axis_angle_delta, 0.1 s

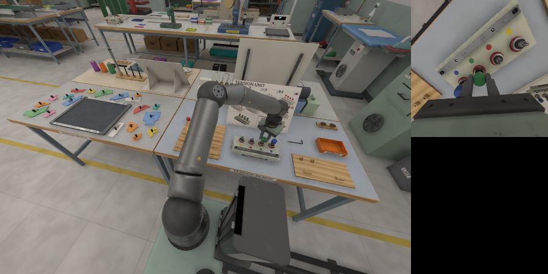R -250 -517 93, 0 0 -100, 84 -54 0, 27. Base. Camera -48 76 734, 16 -62 -77, -97 -25 0

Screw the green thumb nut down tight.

position: 0.0 -0.1 -0.1; rotation: -0.10 -0.35 -0.93 0.1; gripper: 2.0
